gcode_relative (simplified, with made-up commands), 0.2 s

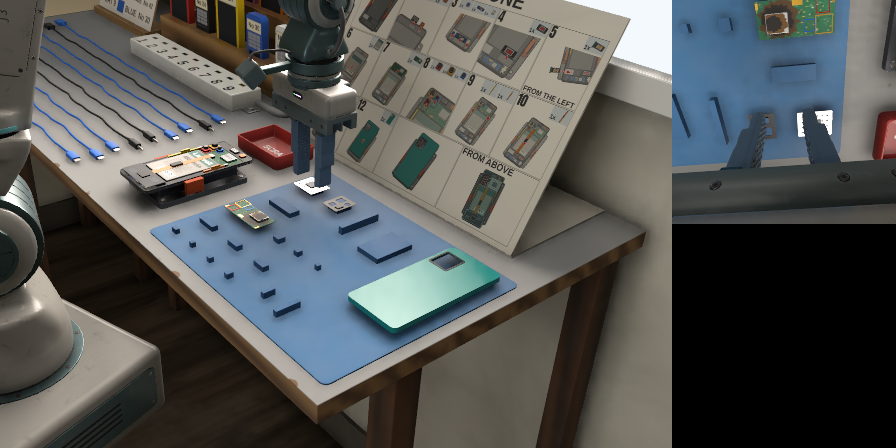R 427 -154 52, 0 0 -100, 31 95 1, 34. Camera -329 -668 509, 73 46 -50, 55 -84 3

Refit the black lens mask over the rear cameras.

G91 G1 X11.5 Y-21.2 Z-12.3
